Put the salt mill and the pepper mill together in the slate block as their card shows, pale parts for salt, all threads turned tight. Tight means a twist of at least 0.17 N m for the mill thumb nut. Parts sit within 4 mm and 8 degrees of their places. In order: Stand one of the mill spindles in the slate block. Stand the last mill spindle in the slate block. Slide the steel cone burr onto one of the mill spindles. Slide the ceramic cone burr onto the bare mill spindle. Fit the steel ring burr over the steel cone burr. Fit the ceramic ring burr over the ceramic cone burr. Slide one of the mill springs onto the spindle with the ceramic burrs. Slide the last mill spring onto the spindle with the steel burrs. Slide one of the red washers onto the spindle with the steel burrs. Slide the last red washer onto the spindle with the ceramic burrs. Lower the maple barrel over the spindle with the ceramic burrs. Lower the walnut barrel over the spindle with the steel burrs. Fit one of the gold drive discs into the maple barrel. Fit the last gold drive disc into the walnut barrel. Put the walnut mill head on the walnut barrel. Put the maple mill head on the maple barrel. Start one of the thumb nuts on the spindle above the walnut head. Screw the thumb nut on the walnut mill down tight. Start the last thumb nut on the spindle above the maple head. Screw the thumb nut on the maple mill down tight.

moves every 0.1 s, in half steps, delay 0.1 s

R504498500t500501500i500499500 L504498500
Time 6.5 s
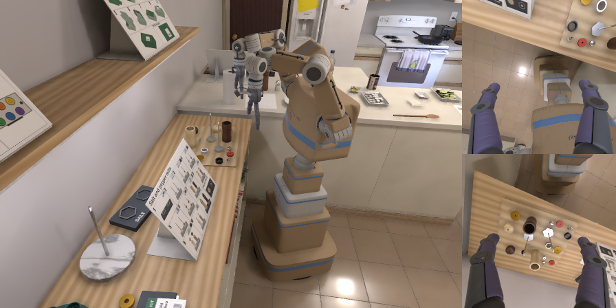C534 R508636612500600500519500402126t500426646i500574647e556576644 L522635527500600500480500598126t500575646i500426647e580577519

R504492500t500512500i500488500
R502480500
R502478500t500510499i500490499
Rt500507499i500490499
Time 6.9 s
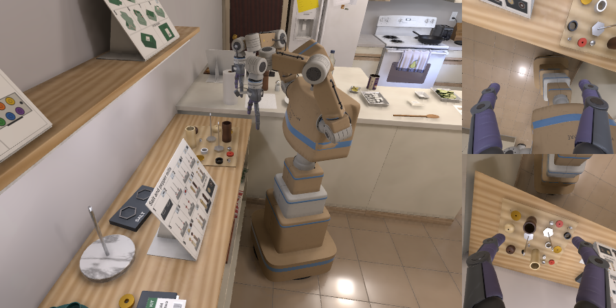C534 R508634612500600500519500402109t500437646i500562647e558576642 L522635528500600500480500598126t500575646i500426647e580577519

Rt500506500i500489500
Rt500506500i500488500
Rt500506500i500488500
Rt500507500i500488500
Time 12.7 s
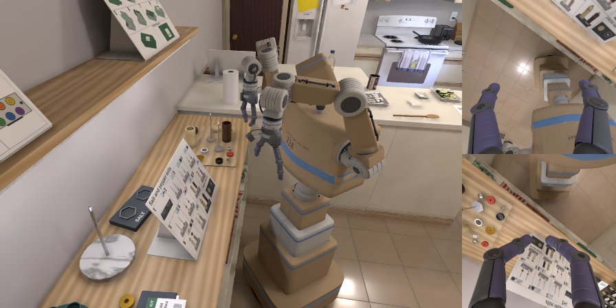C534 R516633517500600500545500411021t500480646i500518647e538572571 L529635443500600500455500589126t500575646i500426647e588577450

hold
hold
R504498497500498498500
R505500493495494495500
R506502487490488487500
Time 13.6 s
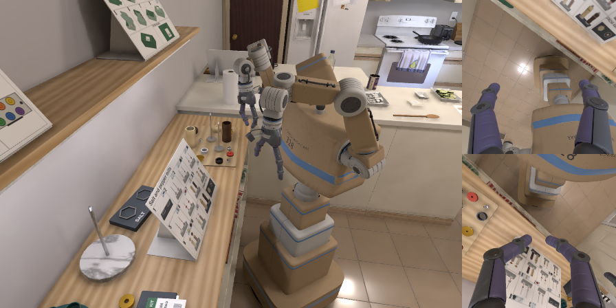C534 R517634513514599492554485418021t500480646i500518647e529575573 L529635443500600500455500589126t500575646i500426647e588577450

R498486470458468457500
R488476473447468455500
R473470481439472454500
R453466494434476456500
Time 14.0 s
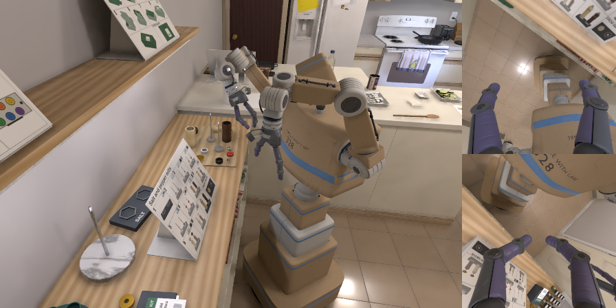C534 R517631505549581470560443445021t500480646i500518647e512585580 L529635443500600500455500589126t500575646i500426647e588577450

R431466511426482460500e417614574
R407470531422492464500e431624584
R387482558419504471500
R372498584420516478500
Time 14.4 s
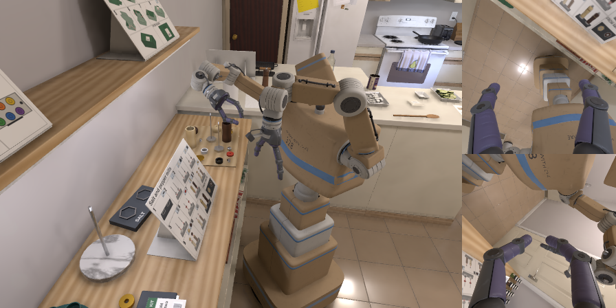C534 R502624508571543444544411489022t500480646i500519647e496606594 L529635443500600500455500589126t500575646i500426647e588577450

R366518611426528488500
R365538639433538499500
R377554664443546510500
R401564679456552520500e563580605
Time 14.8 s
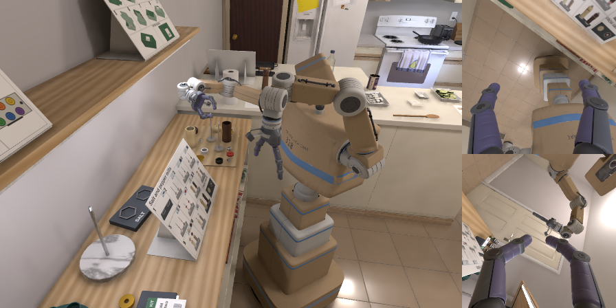C534 R473628531557504418542413525022t500480646i500519647e494632614 L529635443500600500455500589126t500575646i500426647e588577450

R427568691472554530500e580558600
R456564696489554536500e584534587
R480554692502552542500e587510575
R505538683514546545500e585486563
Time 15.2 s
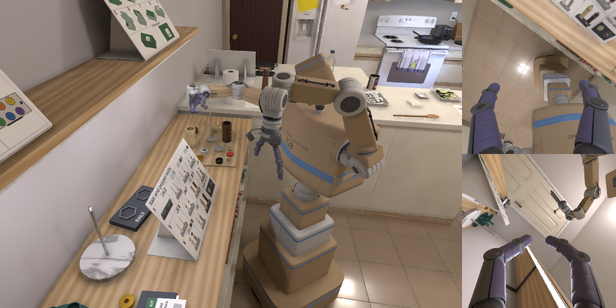C534 R458642570523498403568429518022t500480646i500519647e510644636 L529635444500600500455500589126t500575646i500426647e588577450

R519524671527540547500e582466552
R532506649534532546500e574452536
R537490628542526543500e564440524
R540478606544518539500e552438513
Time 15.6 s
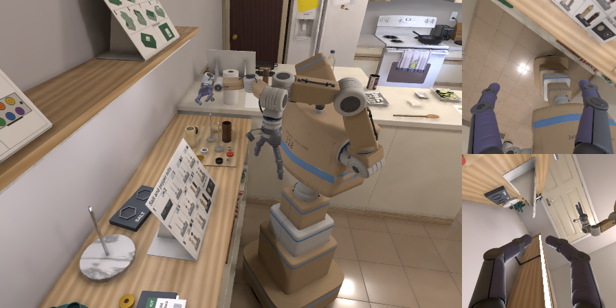C534 R461647604493519402588455485022t500480646i500519647e528637647 L529635443500600500455500589126t500575646i500426647e588577450

R540472583545510534500e539440503
R535468564542504531500e530442496
R529468549540502525500e521448493
R525468535533500520500e515456490
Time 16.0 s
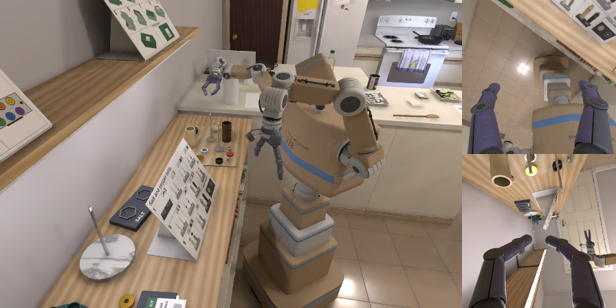C534 R468642621478545413594485469022t500480646i500519647e539624649 L529635443500600500455500589126t500575646i500426647e588577450

R519474524526498515500e509466491
R514480514519498509500e503476494
R509488505511498505500e499490496
R506494501504500503500e498498498
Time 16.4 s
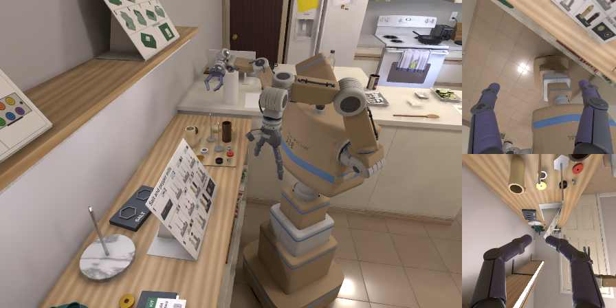C534 R471638626474557422595499468022t500480646i500519647e542616647 L529635443500600500455500589126t500575646i500426647e588577450

R504496499
R504496499500500500500
hold
R504500497
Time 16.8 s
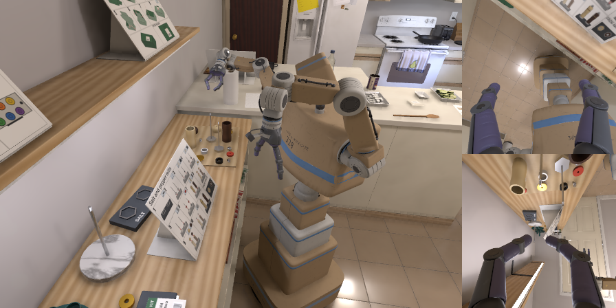C534 R471638627474557422595500468022t500480646i500519647e542615647 L529635443500600500455500589126t500575646i500426647e588577450

R500516498502498500500
R496536501504494499500
R490564501508486497500
R486586502512480496500
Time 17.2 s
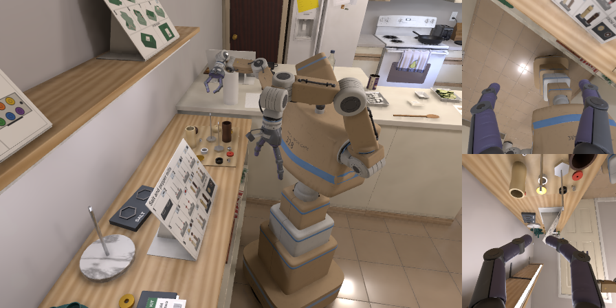C534 R470643627476559423596500471022t500480646i500519647e540616647 L529635443500600500455500589126t500575646i500426647e588577450

R486602500516474496500
R488606500520470497500
R492606499522468499500e439532478
R496606499522468499500e442524476
